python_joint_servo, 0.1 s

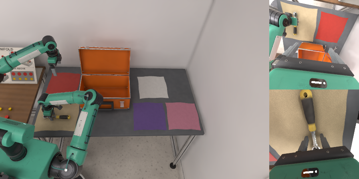R joints 114 3 -110 105 -71 67 -11, 443 94 21, 1 0 -100, -97 -26 -1, 42. L joints 127 14 -103 61 124 -105 152, 642 80 339, -1 0 -100, 97 25 -1, 110. Torso joints 511. Base. Camera -210 -582 1329, 63 8 -77, 22 -97 8
right.servo_j([1.985, 0.053, -1.916, 1.829, -1.239, 1.176, -0.191])
right.gripper.move(0.042)
left.servo_j([2.224, 0.249, -1.799, 1.072, 2.159, -1.825, 2.654])
left.gripper.move(0.110)
torso.move(0.511)
base.move(0.000, 0.000, 0.000)

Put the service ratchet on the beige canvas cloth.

right.servo_j([1.984, 0.054, -1.916, 1.829, -1.239, 1.176, -0.192])
right.gripper.move(0.050)
